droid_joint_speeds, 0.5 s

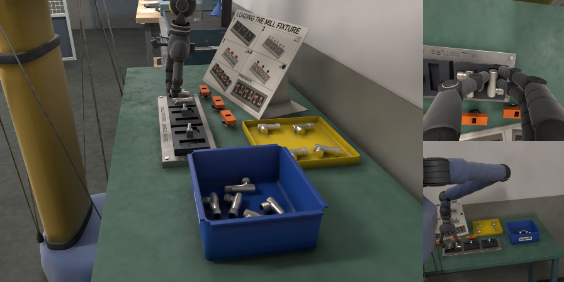R joints 75 40 -116 131 -70 -24 79, 386 -171 65, -14 0 -99, -17 99 2, 17, tips 0 -21 177, 15 19 178, -15 19 178. Torso joints 934. Base. Camera 485 -1256 456, 2 88 -47, 100 -2 0

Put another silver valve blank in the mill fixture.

[0.17, 0.04, 0.04, 0.12, -0.10, 0.15, -0.17, 0.82, 0.000, -0.011, 0.000, 0.000, 0.007, 0.000, 0.000, 0.010, 0.000, 0.001, 0.000, 0.000, 0.000]
